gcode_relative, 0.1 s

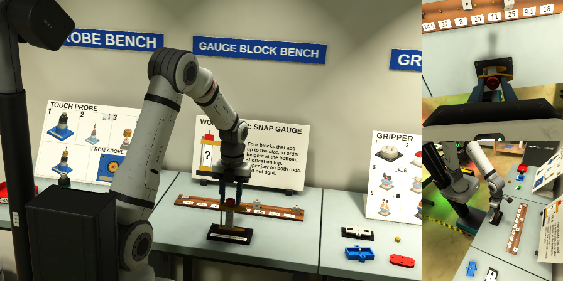R 520 -151 122, 0 0 -100, 0 -100 0, 38. Camera -891 -437 847, 91 23 -35, 25 -97 3

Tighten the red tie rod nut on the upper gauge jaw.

G91 G1 X0.0 Y0.0 Z0.0 A0.0 B0.0 C11.0 S37.5
